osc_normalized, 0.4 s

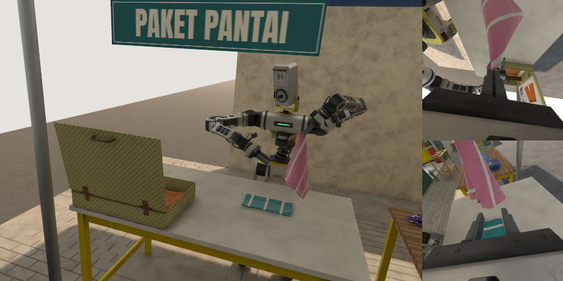R 489 -27 282, 8 89 -45, 100 -9 -1, 39. L 474 139 459, -10 -57 -82, 99 -17 0, 3. Base. Camera 1986 142 808, -91 -30 -28, -33 94 6

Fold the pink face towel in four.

[0.000, 0.000, 0.000, 0.000, 0.000, 0.000, 0.30, -0.009, -0.003, 0.006, 0.000, 0.000, 0.045, 0.97, 0.000, 0.000, 0.000]
